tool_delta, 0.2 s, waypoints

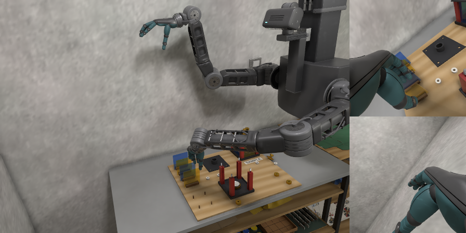R -113 121 1190, -58 80 -13, -78 -59 -19, 96, tips 15 -12 123, 21 106 124, 4 106 125, -13 107 122. L 43 687 999, 0 100 1, 25 1 -97, 38, tips 15 -19 125, 23 -72 125, 6 -73 125, -10 -40 66. Base. Camera 830, -4 39 92, 99 10 0

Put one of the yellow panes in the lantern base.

R500500500 L471484506499500500488t500493500i500505500m500506500r500500500 B500500500
